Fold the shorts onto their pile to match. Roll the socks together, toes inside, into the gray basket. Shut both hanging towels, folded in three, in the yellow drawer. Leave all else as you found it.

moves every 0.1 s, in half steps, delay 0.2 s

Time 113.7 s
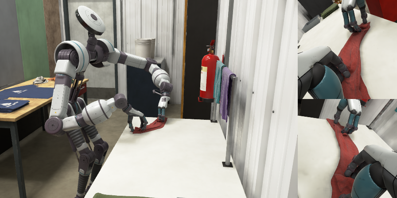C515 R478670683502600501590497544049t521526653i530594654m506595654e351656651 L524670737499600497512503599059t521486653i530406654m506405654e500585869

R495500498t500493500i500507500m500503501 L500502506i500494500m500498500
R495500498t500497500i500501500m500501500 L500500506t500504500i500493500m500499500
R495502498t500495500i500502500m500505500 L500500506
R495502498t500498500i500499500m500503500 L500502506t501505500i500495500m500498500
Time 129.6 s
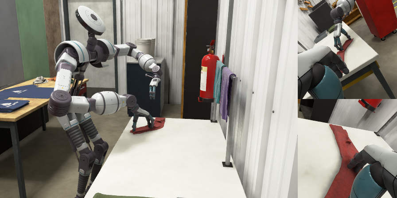C515 R488670688501600501583499556113t522490653i529623654m506625654e376603604 L508645804498598482512518598076t521490653i530394655m506394654e450553919

Rt500508502i500494501m500497500
Rt500514503i500491501m500495501
Rt500518503i500490501m500493501
Rt500513502
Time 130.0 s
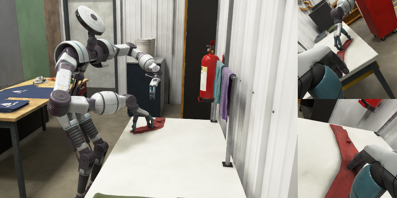C515 R488670688501600501583499556110t522493653i529619655m506625654e376602603 L508645804498598482512518598076t521490653i530394655m506394654e450553919

Rt500507500i500497500
R499500498t500501500i500501500
R499492498t500501500i501500500
R497486497501500497500t501512500i500492500m500494500
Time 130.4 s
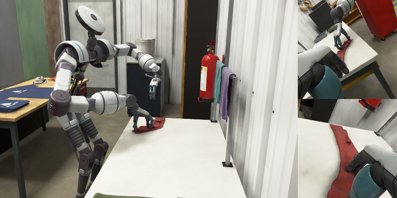C515 R487670688501600500583499556092t521504655i529612655m506620655e376602603 L507645804498598482512518598076t521490653i530394655m506394654e450553919

R497482497t501525499i500484500m500490500
R495486498t501528497i499482499m500489499
R497492497t501525495i500482498m500487499
R497498497t502525492i500476495m500478497
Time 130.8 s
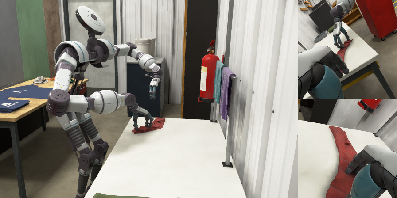C515 R487667688502600501583498556064t522522655i530601656m506612655e374601603 L508645804498598482512518598076t521490653i530394655m506394654e450553919

R497500497t501515495i500483496m500480498
Rt500503499i500492499
R497500499t499493503i500501502m500494501
Rt498490503i500503502m500498501
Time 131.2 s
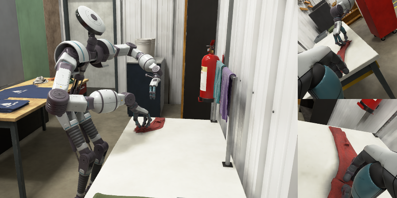C515 R486667687502600501583498556014t524548648i529576651m506589652e374600602 L508645804498598482512518598076t521490653i530394655m506394654e450553919

R497500499t499492503m500498501
Rt499495502i500501501
R497500499t500497502
Rt500498501
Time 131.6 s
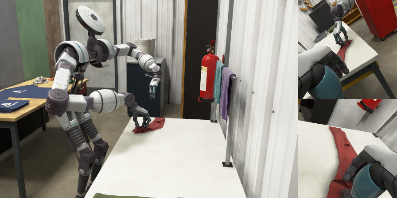C515 R486667687502600501583498556024t522538652i529579653m506585653e373600602 L508645804498598482512518598076t521490653i530394655m506394654e450553919

R497500499
Rm500499501
R499502498
R499508498t500499500
R499518498
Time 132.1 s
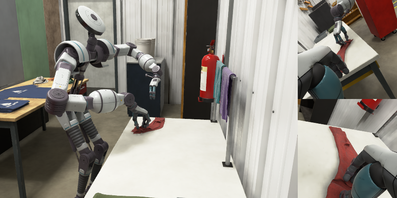C515 R485667687502600501583498556026t522536653i529579654m506584654e373600602 L508645804498598482512518598076t521490653i530394655m506394654e450553919

R498524501
R500524500
R501516502t500498500i500503501m500501500
R503512501t500499500m500499500
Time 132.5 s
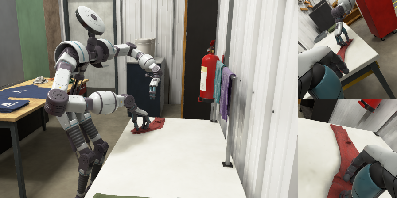C515 R485670686502600501583498556026t521535653i529579654m506584655e372601602 L508645804498598482512518598076t521490653i530394655m506394654e450553919

R503512503t500495500i500507500m500503500
R505512502t500498500i501504500m500501500
R505512502t500495501i501508501m500505501
R505510502m500503501
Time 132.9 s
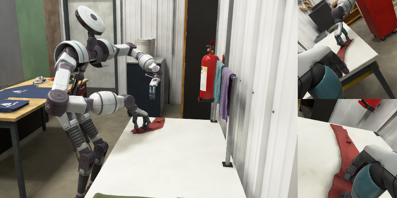C515 R486670687502600501583498556030t521532652i529582654m506584654e373602603 L507645804498598482512518598076t521490653i530394655m506394654e450553919

Ri500506501m500503501
R505512502t500500501i500501500m500501500
Rt501503500i500499500m500499500
R505512502t501511498i500494499m500497499
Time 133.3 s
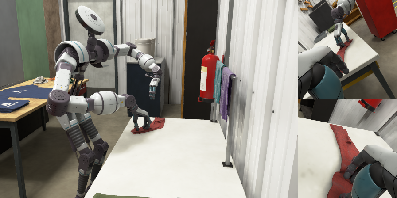C515 R486670687501600501583498556037t521529653i530586655m506586654e374602603 L507645804498598482512518598076t521490653i530394655m506394654e450553919

R505512502t502523494i500487497m500493498
R505512502t503532490i499481494m500490497
R503510503t503527490i499483494m500491497
R503506501t502517494i500488496m500493498
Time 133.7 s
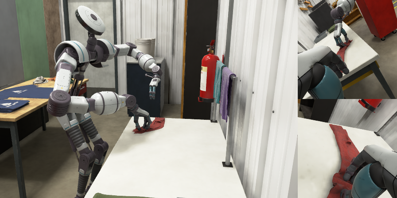C515 R488671688501600501583499556015t522544650i530576653m506581653e375603603 L507645804498598482512518598076t521490653i530394655m506394654e450553919

R503504501i500488496m500494499
R505506502t502516494i500487496
R505506502t502517493i499485495m501494499
R505506502t502518493i499484495m501493499
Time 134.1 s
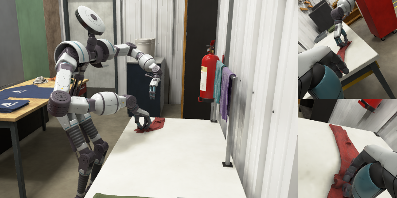C515 R488671688502600501583498556002t523551649i530573652m506575652e375603604 L507645804498598482512518598076t521490653i530394655m506394654e450553919

R505506502t502519493
R505506502t502520492i500483494m500493498
R505508502t502522491
Ri500482494m500493498
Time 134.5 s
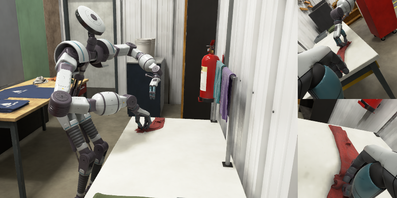C515 R489671689502600501583498556001t523551650i529572653m506572652e376604604 L507645804498598482512518598076t521490653i530394655m506394654e450553919

R503508501i500482493
Rt503523490i500482493m500493497
Rt503524490i500481493m500493497
hold
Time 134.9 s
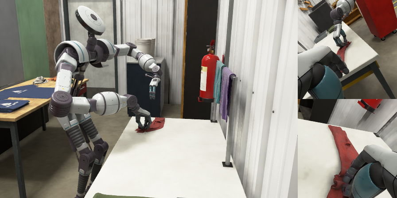C515 R490671690502600501583498556000t523550650i529571653m506570653e377604604 L507645804498598482512518598076t521490653i530394655m506394654e450553919

Rt503525490i500481492m501493497
Rt503526489i500481492m501493497
Ri500480492
Rm500493497
hold
R500506500m500493497
R500498500500500500500t503527488
R500490500502500499500m501493497
R499480498503500497500i499479491
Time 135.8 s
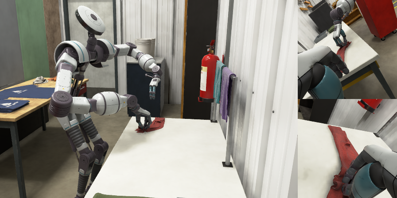C515 R490670690502600501583498556000t523551651i530570654m506568652e377604604 L507645804498598482512518598076t521490653i530394655m506394654e450553919

R499472498504500494500m501493497
R499468498504500494500i500478491
R500470500505500491500
R500472500505500491500m500493497e485484491
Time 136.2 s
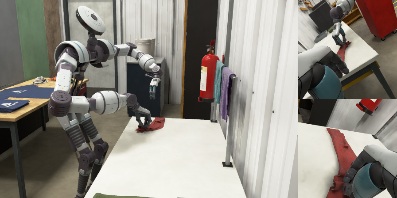C515 R490667689504600503583495556000t521552651i528571654m506567652e376603604 L508645804498598482512518598076t521490653i530394655m506394654e450553919

R498478501506500493500e486484493
R500478500504500494500
R500486500503500497500t503526488
L500502500
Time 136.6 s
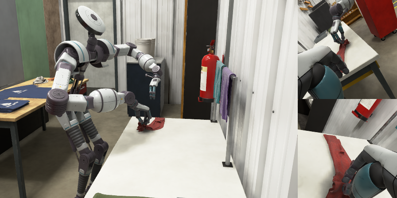C515 R490661690510599506583488555000t522552651i530570655m506566652e373600602 L508645804498598482512518598076t521490653i530394655m506394654e450553919

hold
Ri499478490
hold
hold
hold
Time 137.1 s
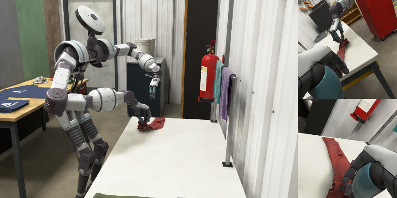C515 R490659690511599508582486555000t522552651i529571655m506566652e372599602 L508645804498598482512518598076t521490653i530394655m506394654e450553919

R498500501501500497500
R498498501502498495500
R497498499504498494500
R499498498505498496500
R499500498505500496500
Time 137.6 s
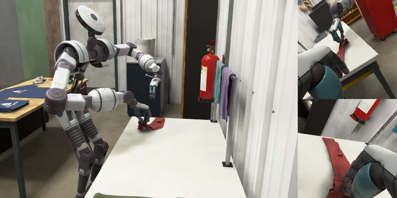C515 R490659690513599508582485555000t521552651i528571654m506566652e371599601 L508645804498598482512518598076t521490653i530394655m506394654e450553919

R502498499504498494500
R500498500504498494500
R499498498504498494500
R497500499505500496500
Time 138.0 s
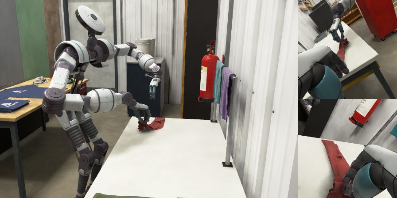C515 R490659690516598511581480556000t521552651i528571654m506566652e369599601 L508645804498598482512518598076t521490653i530394655m506394654e450553919

R499498498504498494500
R499498498504498494500
R499500498504498494500
R497500499506498493500
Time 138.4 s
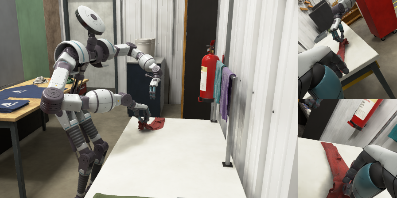C515 R490658690520597514579476556000t521552651i528571654m506566652e367598601 L508645804498598482512518598076t521490653i530394655m506394654e450553919

R498500501506498493500
R499498498506498493500
R499500498506498493500
R499500498505498491500
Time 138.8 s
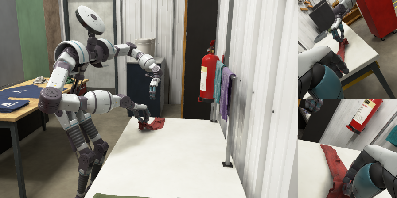C515 R490658689524595518577470556000t521552651i528571654m506566652e364597600 L508645804498598482512518598076t521490653i530394655m506394654e450553919

R497502499505498491500
R497500499505496491500
R497500499508496493500
R499500498507498491500
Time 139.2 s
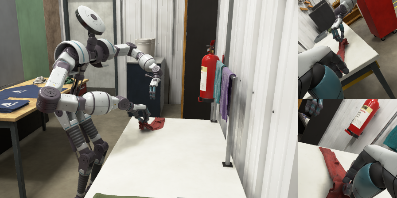C515 R490658689529593522575464556000t521552651i528571654m506566652e362597600 L508645804498598482512518598076t521490653i530394655m506394654e450553919

R498502496507498491500
R497502499507496491500
R498502496507496491500
R497502499508496493500
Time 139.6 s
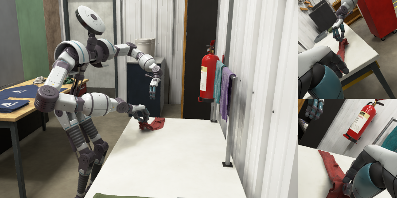C515 R490658689534590527571457556000t521552651i527571654m506566652e360595599 L508645804498598482512518598076t521490653i530394655m506394654e450553919

R498502496508496493500
R500504496508496493500e488510503
R500506494506496493500
R498502496504498494500
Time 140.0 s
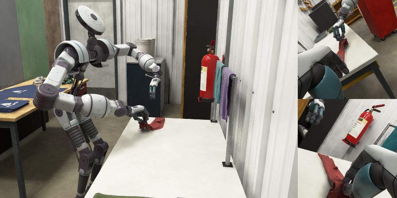C515 R490658689538587532566450555000t521552651i527571654m506566652e360593598 L508645804498598482512518598076t521490653i530394655m506394654e450553919

hold
hold
hold
hold
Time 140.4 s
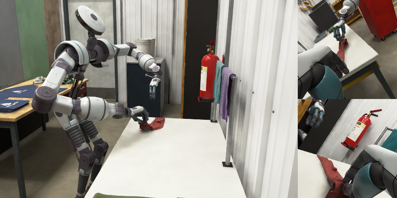C515 R489658688541584536564446555000t521552650i527571654m506566652e356597600 L508645804498598482512518598076t521490653i530394655m506394654e450553919

R499504498503498497500
R498506494506496493500
R495508493508494493500e470548523
R494504491508496493500e474540521
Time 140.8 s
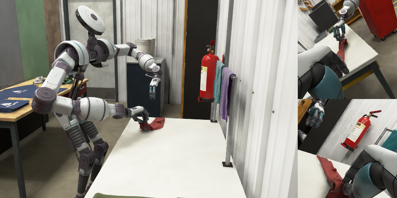C515 R490659688542583537562444555000t521552650i527571654m506566652e356598601 L508645804498598482512518598076t521490653i530394655m506394654e450553919

R497506493506496493500e475542523
R497510493506496493500e474546526
R496508491507496491500e478542526
R495508489508496493500e479536524
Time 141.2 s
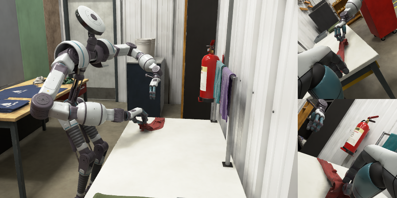C515 R489660687545579542558438554000t521552650i527571654m506566652e350608605 L508645804498598482512518598076t521490653i530394655m506394654e450553919

R493508488506494493500
R494508485503494497500
R493512483502494499500
R492512480500494500500
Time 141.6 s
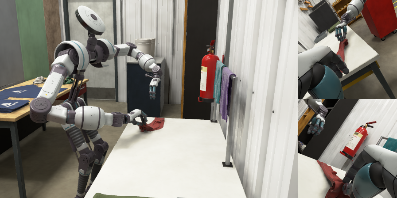C515 R488661685547574548552433553000t521552650i527571654m506566652e346615610 L508645804498598482512518598076t521490653i530394655m506394654e450553919

R491514478500492500500
R490514476500492500500
R493512477500494500500
R492510480498494501500
